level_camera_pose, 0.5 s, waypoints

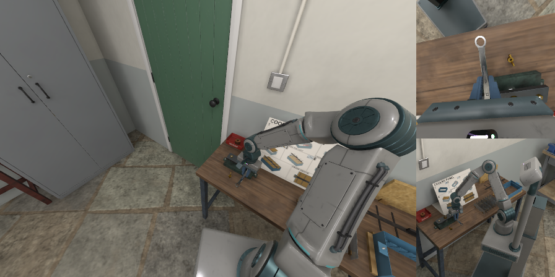R 201 641 424, 1 100 -2, -75 2 66, 13. Base. Camera 711, 0 67 74, 100 0 0
R550660356501600498425502566013 B500500500

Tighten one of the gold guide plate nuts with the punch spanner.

R545660365500600499469501595000 B500500501
